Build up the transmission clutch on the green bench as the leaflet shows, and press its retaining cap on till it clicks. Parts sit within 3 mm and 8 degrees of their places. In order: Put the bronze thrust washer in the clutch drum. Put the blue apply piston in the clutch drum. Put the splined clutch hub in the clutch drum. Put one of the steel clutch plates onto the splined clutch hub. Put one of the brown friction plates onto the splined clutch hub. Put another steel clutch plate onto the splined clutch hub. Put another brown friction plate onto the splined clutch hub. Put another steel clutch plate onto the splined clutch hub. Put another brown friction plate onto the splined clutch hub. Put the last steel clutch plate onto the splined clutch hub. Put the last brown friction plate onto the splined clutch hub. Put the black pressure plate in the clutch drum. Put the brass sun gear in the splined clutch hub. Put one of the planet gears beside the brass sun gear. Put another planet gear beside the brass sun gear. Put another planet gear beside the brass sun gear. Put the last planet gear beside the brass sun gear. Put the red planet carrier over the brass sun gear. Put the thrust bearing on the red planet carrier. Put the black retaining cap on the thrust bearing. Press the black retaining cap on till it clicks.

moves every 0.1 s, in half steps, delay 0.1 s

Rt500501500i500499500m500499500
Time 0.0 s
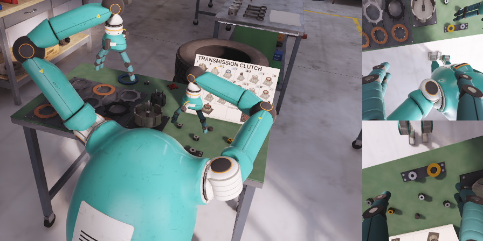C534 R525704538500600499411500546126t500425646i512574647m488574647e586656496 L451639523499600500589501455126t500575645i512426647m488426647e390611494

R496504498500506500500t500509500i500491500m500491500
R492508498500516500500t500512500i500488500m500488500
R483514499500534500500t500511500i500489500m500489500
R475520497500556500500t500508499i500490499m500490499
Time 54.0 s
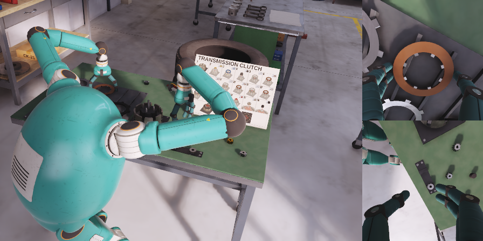C534 R516692532500600500562500578052t500465645i512534646m488535647e554649469 L411731646499600500599501511120t500569645i512432646m488432646e349649613

hold
Lt500496500i500506500m500506500
Lt500496500i500506500m500506500
L500504500t500501500i500501500m500506500
Lm500507501
Li500500501m500503501
Lt500492502i500507502m500505502
Lt500486503i500511502m500509502
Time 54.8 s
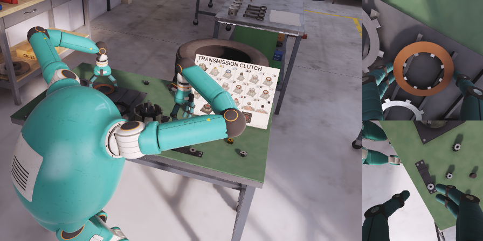C534 R516692532500600500562500578052t500465645i512534646m488535647e554649469 L411731646499600500599501511113t500567645i512436646m488438646e349649613

Lt500482503i500515502m500513502
L500502500m500514502
L500488500
L503470497t500485502
L516446485m500512502
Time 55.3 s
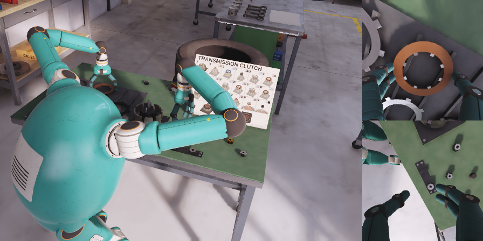C534 R516692532500600500562500578052t500465645i512534646m488535647e554649469 L411728646499600500599501511110t500566646i512438646m488439646e348649612

L532432468
L549438450
L564452437
L572462429
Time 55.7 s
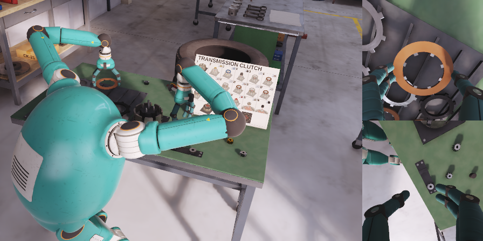C534 R516692532500600500562500578052t500465645i512534646m488535647e554649469 L421715636499600500599501511110t500566646i512438646m488439647e350648614

L575462427
L573462426498500499500
L573462428e566502533
L573462426e575498532
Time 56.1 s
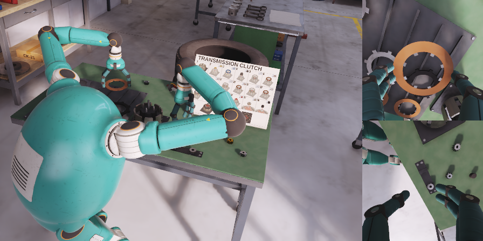C534 R516692532500600500562500578052t500465645i512534646m488535647e554649469 L437707621500600500599500511110t500566646i512438646m488439647e362650621

L575462427e585496530
L573462428
L573462428497500501500
L573462426
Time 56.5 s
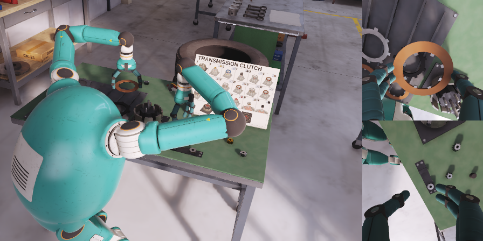C534 R516692532500600500562500578052t500465645i512534646m488535647e554649469 L452699605499600500599501511110t500566646i512438646m488439647e382649626

L573462426
L574464428499502497500e599478495
L573470428500500496500
L568496432499500497500
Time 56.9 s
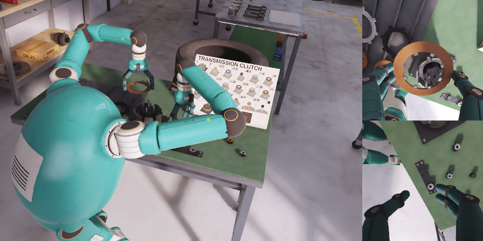C534 R516692532500600500562500578052t500465645i512534646m488535647e554649469 L468691590501600500599499511110t500566646i512438646m488439647e403645626

L561524440499500502500
L542556460
L521570479
L505562494
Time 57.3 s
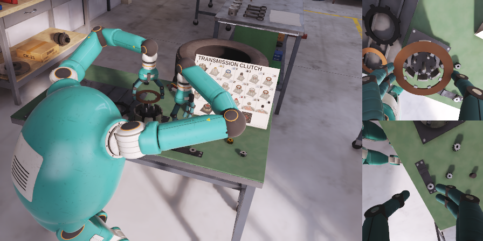C534 R516692532500600500562500578052t500465645i512534646m488535647e554649469 L478701580499600500599501511110t500566646i512438646m488439647e418649624

L501540498
L500520500
hold
hold
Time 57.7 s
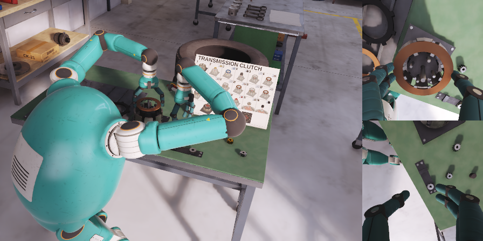C534 R516692532500600500562500578052t500465645i512534646m488535647e554649469 L478707580500600500599500511110t500566646i512438646m488439647e418652625

hold
L501512498
L502522496500502500500
L499526497
L498522499500502500500
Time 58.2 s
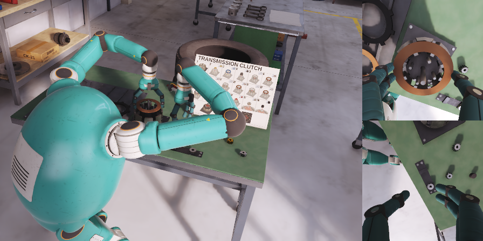C534 R516692532500600500562500578052t500465645i512534646m488535647e554649469 L478709580500600500599500511110t500566646i512438646m488439647e418653625

L498514499
hold
hold
Lt500492501i500507501m500506501
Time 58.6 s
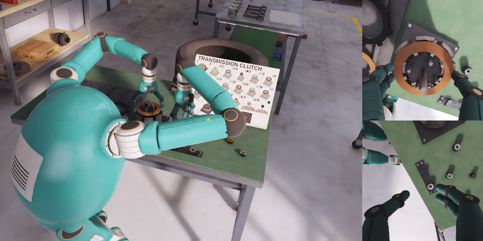C534 R516692532500600500562500578052t500465645i512534646m488535647e554649469 L478712580500600500600500510110t500566646i512438646m488439647e418655625

Lt500501500i500500501m500501500
Lt500501500i500498500m500498500
Lt500502500i500497500m500497500
Lt500503500i500496499m500496500
Lt500507500i500491500m500492500
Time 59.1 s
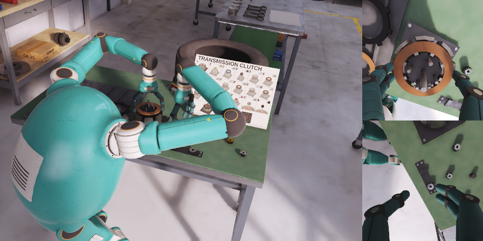C534 R516692532500600500562500578052t500465645i512534646m488535647e554649469 L478712580500600500600500510115t500568645i512436646m488436646e418655625

Lt500507500i500491500m500490500
hold
hold
hold
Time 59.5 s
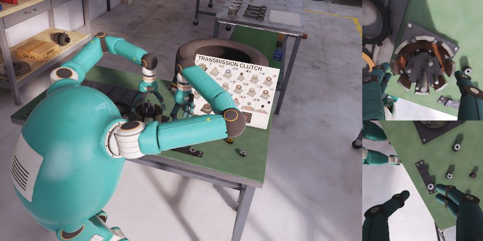C534 R516692532500600500562500578052t500465645i512534646m488535647e554649469 L478712580500600500600500510126t500576645i512426646m488426646e418655625

hold
Lt500499500
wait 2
L500484500
L500464500e498474495
L499440502
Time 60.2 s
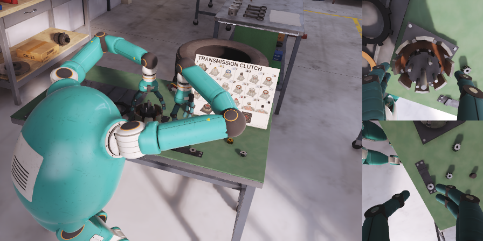C534 R516692532500600500562500578052t500465645i512534646m488535647e554649469 L478708580500600500600500510126t500575645i512426646m488426646e418652625

L494426504
L476436518
L456458535
L436484550
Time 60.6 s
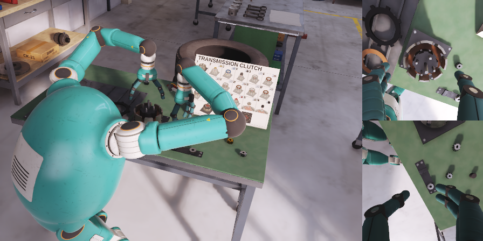C534 R516692532500600500562500578052t500465645i512534646m488535647e554649469 L473696583500600500600500510126t500575645i512426646m488426646e411647625

L424504560
L417514566
L415514565
L414516564e382500488
